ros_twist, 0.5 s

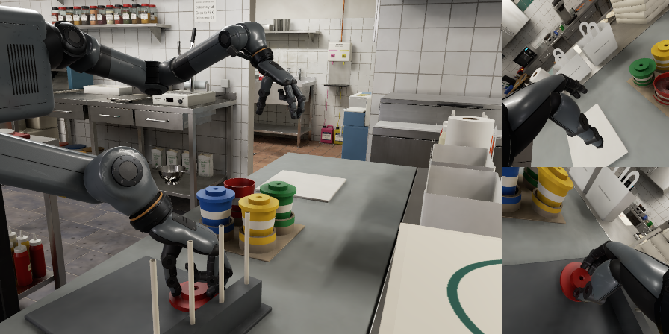R 641 -136 31, 0 0 -100, 87 49 0, 38, tips 17 17 124, 26 73 125, 6 71 125, -13 40 66. L 609 407 242, -1 -1 -100, -98 17 1, 92, tips 17 8 123, 29 -101 125, 6 -101 125, -13 -40 66. Camera 923 -662 392, -33 91 -26, 94 34 1

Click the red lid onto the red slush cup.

right_twist: {linear: {x: 0.000, y: 0.000, z: 0.000}, angular: {x: 0.00, y: 0.00, z: 0.00}}
right_gripper: {position: 0.021}
right_thumb: {thumb_x: 0.002, thumb_y: 0.040, thumb_z: -0.008}
right_index: {index_x: -0.002, index_y: -0.020, index_z: -0.002}
right_middle: {middle_x: 0.000, middle_y: -0.011, middle_z: -0.006}
right_ring: {ring_x: 0.001, ring_y: -0.001, ring_z: -0.005}
left_twist: {linear: {x: 0.000, y: 0.000, z: 0.000}, angular: {x: 0.00, y: 0.00, z: 0.00}}
left_gripper: {position: 0.092}
left_thumb: {thumb_x: 0.000, thumb_y: 0.000, thumb_z: 0.000}
left_index: {index_x: 0.000, index_y: 0.000, index_z: 0.000}
left_middle: {middle_x: 0.000, middle_y: 0.000, middle_z: 0.000}
left_ring: {ring_x: 0.000, ring_y: 0.000, ring_z: 0.000}
